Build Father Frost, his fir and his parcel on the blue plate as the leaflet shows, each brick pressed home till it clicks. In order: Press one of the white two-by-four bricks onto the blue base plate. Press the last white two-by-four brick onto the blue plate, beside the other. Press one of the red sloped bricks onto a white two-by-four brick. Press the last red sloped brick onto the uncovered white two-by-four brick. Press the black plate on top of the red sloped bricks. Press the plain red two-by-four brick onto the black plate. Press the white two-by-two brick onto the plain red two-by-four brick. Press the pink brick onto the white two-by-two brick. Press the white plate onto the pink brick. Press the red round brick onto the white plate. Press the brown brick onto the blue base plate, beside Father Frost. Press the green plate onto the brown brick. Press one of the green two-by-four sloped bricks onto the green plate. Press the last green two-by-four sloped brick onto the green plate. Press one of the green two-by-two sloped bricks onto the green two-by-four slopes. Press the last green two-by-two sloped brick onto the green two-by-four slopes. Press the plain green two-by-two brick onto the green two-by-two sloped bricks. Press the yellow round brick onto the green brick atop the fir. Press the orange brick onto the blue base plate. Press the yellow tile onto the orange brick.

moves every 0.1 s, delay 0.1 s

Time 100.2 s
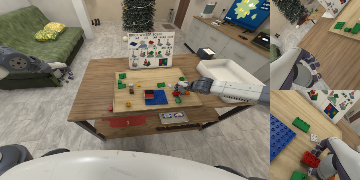C552 R580634348500600500489500599037t515521625i524573626m506573625r490540566l478539560e632550267 L402594343500600500474500403016t515469624i524438626m506438625r490460566l478461560e360549246 E505551

Rt499500500i500499500m500495500
Rt500501499i499497499m501500500
Rt501517495i498490497m500493497r500500498l500500499
R500497500t503534488i498483495m499486494r500500497l501500497
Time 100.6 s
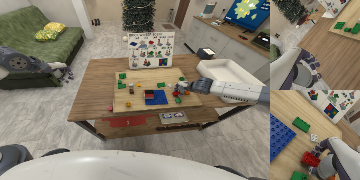C552 R580635348500600500489500599029t515524624i524568626m507568625r490540566l478539560e632551267 L402594343500600500474500403016t515469624i524438626m506438625r490460566l478461560e360549246 E505551

R500492500t505543481i497478492m499481492
R500483500i497478492m499481492r500500497l501501497
R500479500i497477492r500500497
R500484500m499480491l501500498
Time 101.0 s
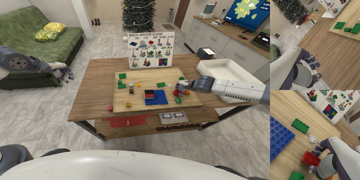C552 R580632348500600500489500599025t514527624i523567625m507568625r490540563l479539557e633550267 L402594343500600500474500403016t515469624i524438626m506438625r490460566l478461560e359549245 E505551

R500493500r500500497l500500498
R500499500
Rt506541481r500501497l500500498
hold
